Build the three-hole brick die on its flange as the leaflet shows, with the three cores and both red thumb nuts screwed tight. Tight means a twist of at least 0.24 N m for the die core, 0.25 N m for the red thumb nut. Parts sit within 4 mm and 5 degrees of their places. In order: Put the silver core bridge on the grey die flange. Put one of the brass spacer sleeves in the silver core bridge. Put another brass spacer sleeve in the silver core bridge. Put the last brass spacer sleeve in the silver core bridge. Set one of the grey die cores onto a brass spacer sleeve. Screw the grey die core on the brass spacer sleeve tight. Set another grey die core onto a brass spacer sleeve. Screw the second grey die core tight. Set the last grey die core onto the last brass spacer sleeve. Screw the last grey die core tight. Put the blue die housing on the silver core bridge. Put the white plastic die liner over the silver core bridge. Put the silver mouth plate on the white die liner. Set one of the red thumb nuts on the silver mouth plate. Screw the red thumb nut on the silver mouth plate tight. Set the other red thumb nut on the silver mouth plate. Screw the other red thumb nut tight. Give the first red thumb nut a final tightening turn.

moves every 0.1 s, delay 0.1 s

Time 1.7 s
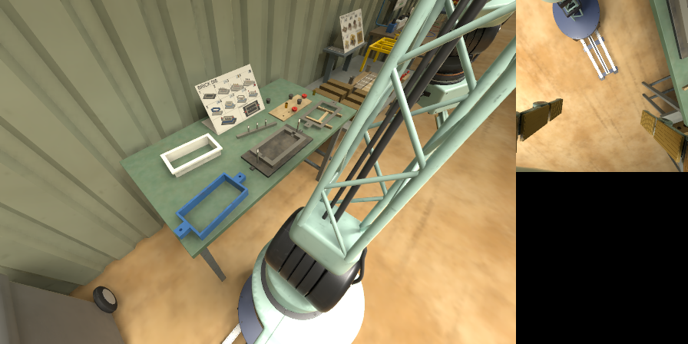C551 R641617384526596506482499598176e567448321 E453551

hold
B500498500
B500492500
B500484500
B499476500
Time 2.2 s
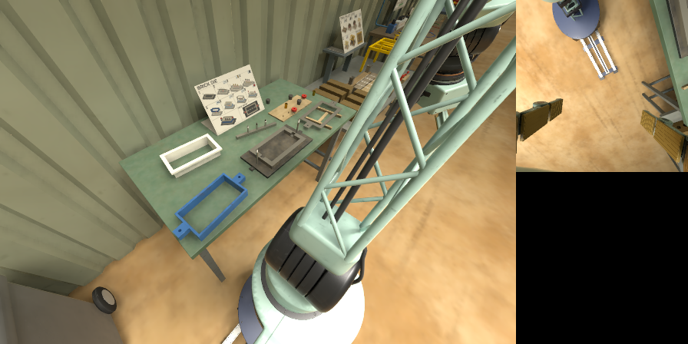C551 R641617384527596506482499598176e567447321 E453551

B499468501
B499461501
B499454501
B499449501
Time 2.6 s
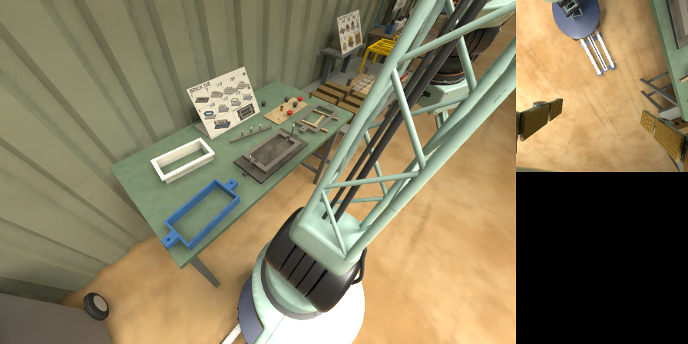C551 R641617384527596506482499598176e567447321 E453551

B498444501
B498439501
B498436501
B498434501
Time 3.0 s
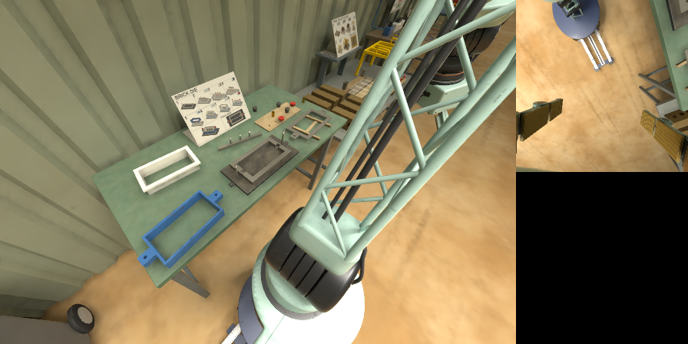C551 R641617384527596506482499598176e567447321 E453551

B498432501
B498431501
B497432501
B497434501
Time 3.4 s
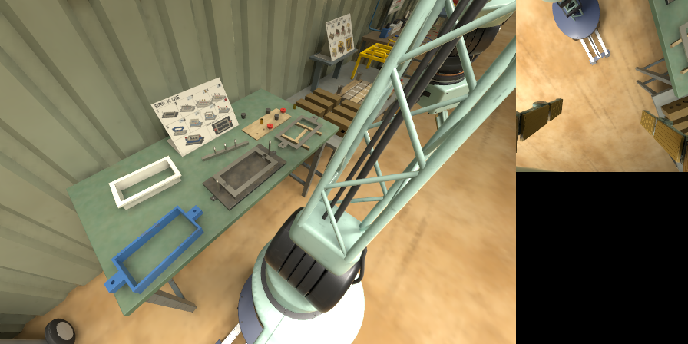C551 R641617384526596506482499598176e567448321 E453551

B498437501
B498440501
B498444501
B498448501
